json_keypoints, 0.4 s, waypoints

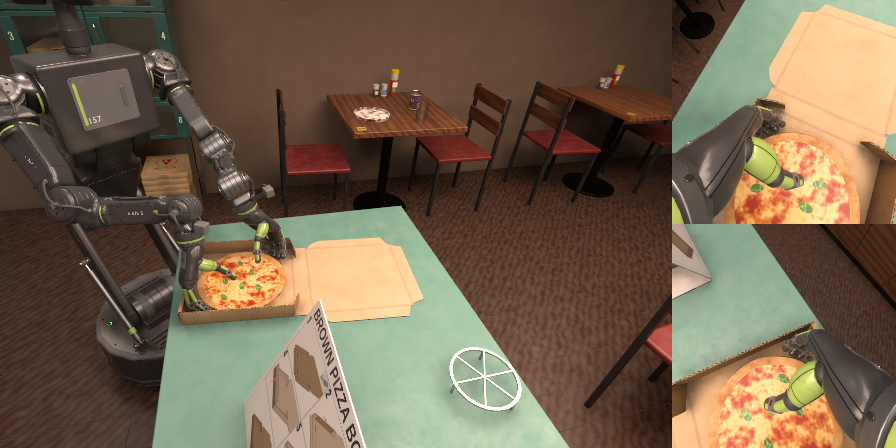R 650 -101 47, 43 43 -79, 2 -88 -47, 81, tips 15 -1 124, 21 95 126, 4 95 125, -12 96 122, -27 95 107. L 648 75 47, 45 -41 -80, 0 -89 46, 81, tips 15 1 124, 21 -95 125, 4 -95 125, -13 -96 122, -28 -96 107. Base. Camera 1258 -469 742, -47 66 -58, 79 61 4
{"right": {"points": [598.2, -152.6, 142.2, 649.1, -56.6, 70.5, 651.4, -145.7, 23.6], "thumb": [15.0, -1.2, 124.4], "index": [20.6, 94.6, 125.8], "middle": [3.9, 94.6, 125.3], "ring": [-12.3, 95.6, 121.7], "little": [-27.2, 95.0, 107.0]}, "left": {"points": [594.6, 124.0, 142.5, 648.2, 30.2, 69.8, 647.9, 120.2, 23.7], "thumb": [14.5, 1.1, 124.2], "index": [21.0, -95.3, 125.2], "middle": [3.9, -94.9, 125.4], "ring": [-12.7, -95.6, 121.7], "little": [-27.7, -96.1, 106.6]}, "base": [0.0, 0.0, 0.000]}

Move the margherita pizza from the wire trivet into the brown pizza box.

{"right": {"points": [598.1, -156.1, 147.2, 649.8, -60.4, 75.5, 650.4, -150.3, 28.0], "thumb": [15.1, -0.8, 124.3], "index": [20.7, 94.5, 125.9], "middle": [4.0, 95.8, 125.1], "ring": [-14.0, 104.5, 120.1], "little": [-27.7, 96.9, 106.3]}, "left": {"points": [595.2, 128.3, 149.2, 647.9, 34.0, 76.2, 647.9, 124.7, 30.0], "thumb": [14.6, 1.0, 124.2], "index": [21.0, -95.5, 125.1], "middle": [4.0, -95.3, 125.2], "ring": [-14.0, -103.1, 120.6], "little": [-27.7, -96.1, 106.7]}, "base": [0.0, -0.3, 0.000]}
